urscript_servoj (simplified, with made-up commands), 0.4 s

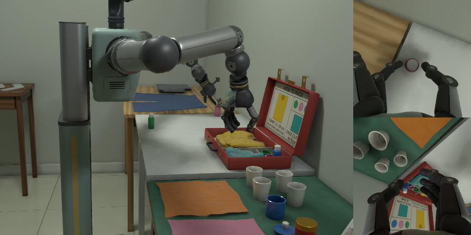R joints 132 83 -120 120 -80 13 -6, 453 -386 976, 20 21 -96, -70 71 1, 34, tips 0 -27 145, 23 25 147, 0 25 146, -23 25 147. L joints 104 67 -127 82 -35 -9 -151, 668 561 857, 57 15 -81, 25 -97 0, 41, tips 0 30 145, 23 -103 129, 0 -28 147, -23 -101 130. Torso joints 679. Base. Camera -29 -1598 1312, 20 95 -24, 98 -20 3
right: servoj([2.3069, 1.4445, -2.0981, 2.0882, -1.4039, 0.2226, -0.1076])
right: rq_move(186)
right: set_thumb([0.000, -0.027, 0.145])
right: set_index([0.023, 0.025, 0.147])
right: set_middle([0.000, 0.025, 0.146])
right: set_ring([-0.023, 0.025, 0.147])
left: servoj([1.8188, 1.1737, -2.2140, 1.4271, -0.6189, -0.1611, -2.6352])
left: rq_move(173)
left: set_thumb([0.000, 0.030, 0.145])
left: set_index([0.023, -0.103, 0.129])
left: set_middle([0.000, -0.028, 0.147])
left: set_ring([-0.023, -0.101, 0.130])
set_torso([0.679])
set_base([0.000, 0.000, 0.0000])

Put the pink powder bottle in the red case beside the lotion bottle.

right: rq_move(185)
right: set_ring([-0.023, 0.026, 0.147])
left: rq_move(206)
left: set_thumb([0.000, 0.022, 0.145])
left: set_middle([0.000, -0.019, 0.147])
left: set_ring([-0.023, -0.103, 0.129])
set_base([0.000, 0.000, -0.0004])
